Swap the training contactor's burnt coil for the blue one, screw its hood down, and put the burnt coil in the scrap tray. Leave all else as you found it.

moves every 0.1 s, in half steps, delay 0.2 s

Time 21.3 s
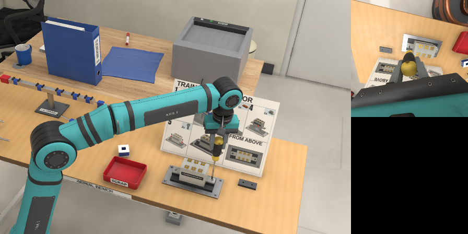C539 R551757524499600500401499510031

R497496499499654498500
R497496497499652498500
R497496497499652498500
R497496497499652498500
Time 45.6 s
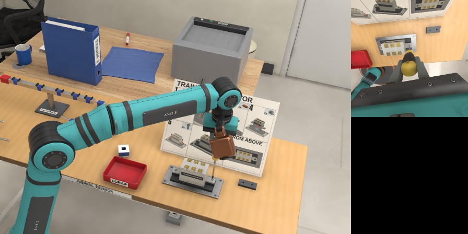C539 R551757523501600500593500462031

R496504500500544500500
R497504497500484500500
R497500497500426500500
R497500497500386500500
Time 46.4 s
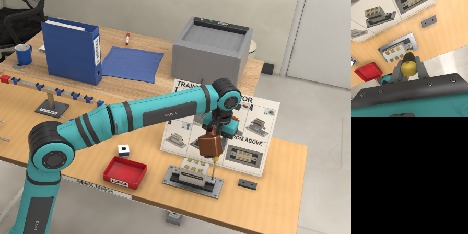C539 R551758523501600500596500471031

R498498501500346500500
R498498501500346500500
R498498501500346500500
R498498501500346500500
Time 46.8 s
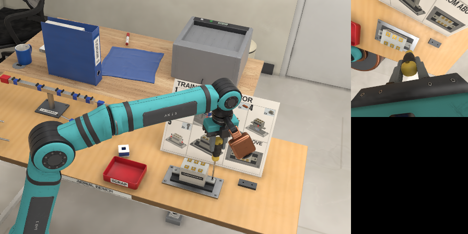C539 R551758523501600500586499551031

R497498499501346502500
R497498499501346502500
R497498499501346502500
R496496500500346500500
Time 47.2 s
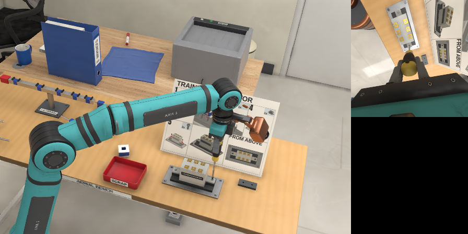C539 R551758524501600500520500598031

R496496501500348500500
R496496501500348500500
R496496501499348503500
R496496500501346502500
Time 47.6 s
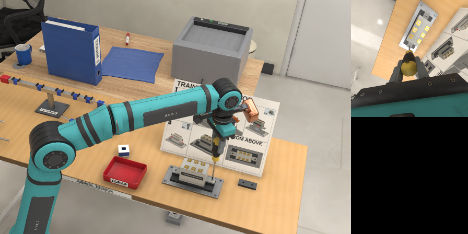C539 R551758524501600500441500581031

R496496500501346502500
R495496498500346500500
R496496500500348500500
R496496500498354501500
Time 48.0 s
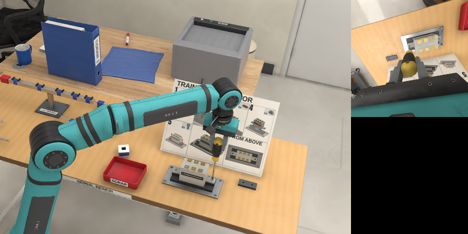C539 R551758524500600500401500511031

R496496500498394501500
R496496500500438500500
hold
hold
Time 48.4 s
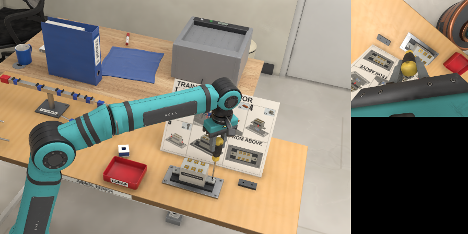C539 R551758524500600500418500442031

hold
R497496499501500502500
hold
hold
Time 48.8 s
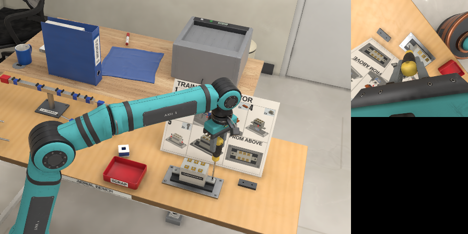C539 R551758524501600500422500437031

R496492500
R496488500500508500500
R497488499500546500500
R497490499500592500500
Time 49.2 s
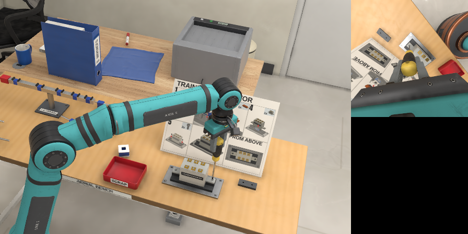C539 R551758524500600500422500438031

R499494498500628500500
R499496498500644500500
R499496498500650500500
R499496498500652500500
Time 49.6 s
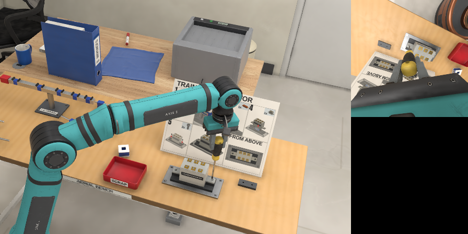C539 R551757524500600500401500490031

R499496498499652498500
R499496498499652498500
R499496496499652498500
R497496497499652498500
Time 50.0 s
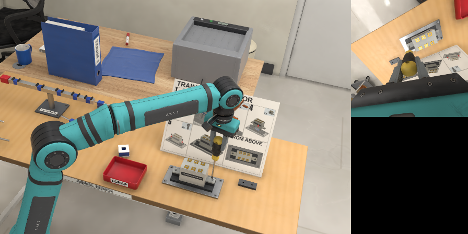C539 R551757524499600500425500566031

R497496497499654498500
R497496497500654500500
R497498497500654500500
R497498497500652500500
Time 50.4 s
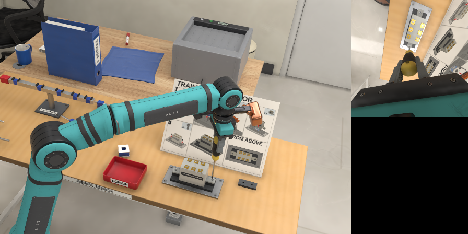C539 R551757524500600500498500600031

R495496498500652500500
R495496498498652501500
R495496498498654501500
R496496500498654501500
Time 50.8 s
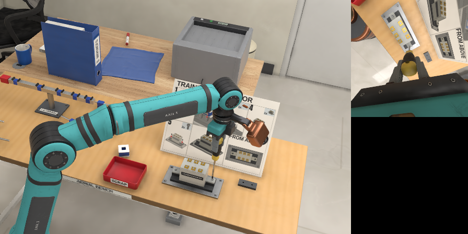C539 R551757523500600501573499569031

R496496500500654500500
R494496500500652500500
R496496500501652502500
R496498500501650502500
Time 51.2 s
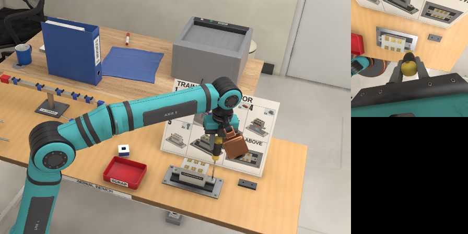C539 R551757523501600500600499492031

R496500501501632502500
R496504500500600500500
R497504499500524500500
R497504499500448500500
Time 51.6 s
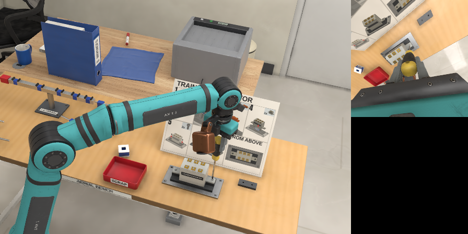C539 R551757524500600500569500427031

R499500498500390500500
R499500498500362500500
R497500499500352500500
R497500499500348500500
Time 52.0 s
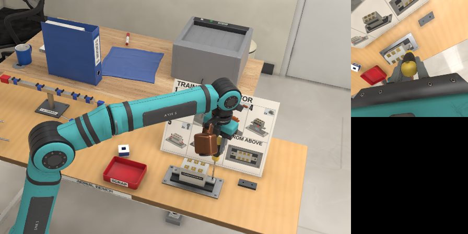C539 R551758523500600500591500459031

R497498499500346500500
R497498499500346500500
R497498499500346500500
R497498499500346500500
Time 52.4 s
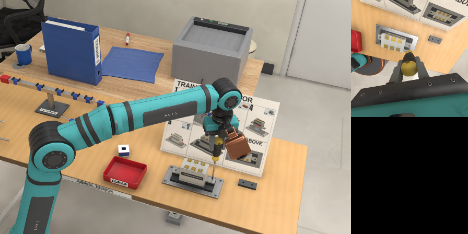C539 R551758523501600500592500539031

R498498501500346500500
R498498501501346502500
R498498501501346502500
R497498499501346502500
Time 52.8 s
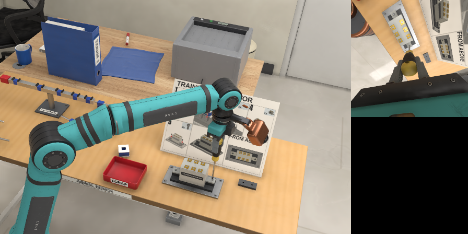C539 R551758524501600500533500594031

R496496500500346500500
R496496500500348500500
R496496500500348500500
R496496500499348503500
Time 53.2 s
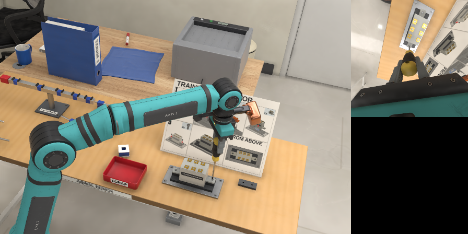C539 R551758524501600500452500588031

R496496500499346503500
R496498500498346501500
R496498500500346500500
R496496500500348500500
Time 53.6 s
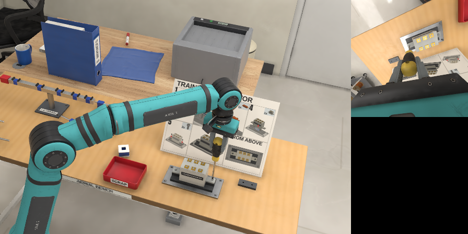C539 R551758524501600500403501524031

R496496500498348501500
R496498500498348501500
R495496498498346501500
R495496498500346500500
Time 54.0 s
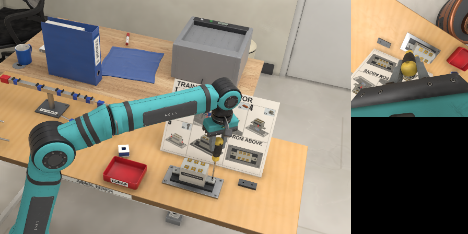C539 R551758524501600500417501444031

R497496497500346500500
R497498497500354500500
R497498499498394501500
R496498500498438501500
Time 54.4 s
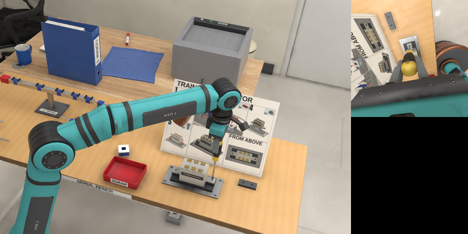C539 R551758524500600501485501401031

hold
hold
hold
hold
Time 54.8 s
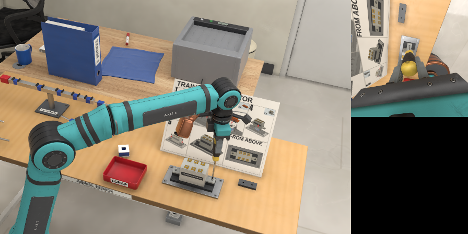C539 R551758524501600500512500401031

R497492499
R497488499501508502500
R497488499501546502500
R497490499500592500500
R498494501500628500500
